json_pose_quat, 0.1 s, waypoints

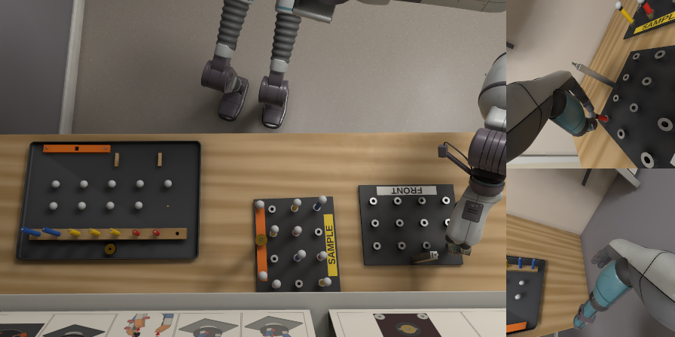R 734 -474 316, 0 0 -100, 98 -20 0, 119, tips 21 -14 152, 30 130 154, 6 130 155. L 596 661 80, 16 37 -91, -98 16 -11, 5, tips 19 -40 153, 24 -77 155, 9 -55 78. Camera 854 236 1154, -26 -7 -96, -29 96 0
{"right": {"position": [0.734, -0.474, 0.316], "rotation": [0.001, 0.775, 0.632, 0.001], "gripper": 0.119, "thumb": [0.021, -0.014, 0.152], "index": [0.030, 0.130, 0.154], "middle": [0.006, 0.130, 0.155]}, "left": {"position": [0.596, 0.661, 0.080], "rotation": [0.188, -0.641, 0.738, 0.089], "gripper": 0.005, "thumb": [0.019, -0.040, 0.153], "index": [0.024, -0.077, 0.155], "middle": [0.009, -0.055, 0.078]}}

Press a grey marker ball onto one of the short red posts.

{"right": {"position": [0.734, -0.474, 0.315], "rotation": [-0.001, 0.772, 0.635, -0.003]}, "left": {"position": [0.596, 0.661, 0.120], "gripper": 0.016, "thumb": [0.020, -0.032, 0.153], "index": [0.023, -0.084, 0.155], "middle": [0.009, -0.055, 0.087]}}
